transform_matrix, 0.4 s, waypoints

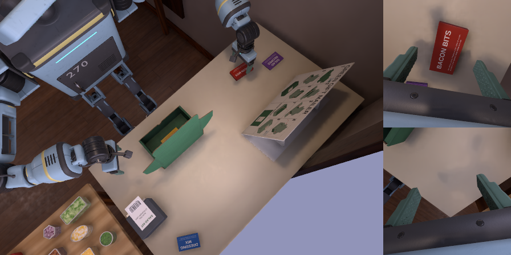R 431 -182 142, 0 -1 -100, 86 -52 0, 90. L 453 531 84, 1 -1 -100, -99 13 -1, 90. Base. Camera 808 -20 1049, -28 16 -95, 68 73 -9
right matrix: 0.518 0.856 -0.002 0.431 0.855 -0.518 -0.007 -0.182 -0.007 0.001 -1.000 0.142; gripper: 0.090
left matrix: -0.126 -0.992 0.008 0.453 -0.992 0.126 -0.007 0.531 0.006 -0.009 -1.000 0.084; gripper: 0.090
base: 0.000 0.000 0.000

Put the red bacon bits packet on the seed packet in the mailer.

right matrix: 0.518 0.856 -0.003 0.431 0.856 -0.518 -0.007 -0.182 -0.008 0.001 -1.000 0.142
left matrix: -0.137 -0.990 0.007 0.451 -0.990 0.137 -0.004 0.573 0.003 -0.008 -1.000 0.079
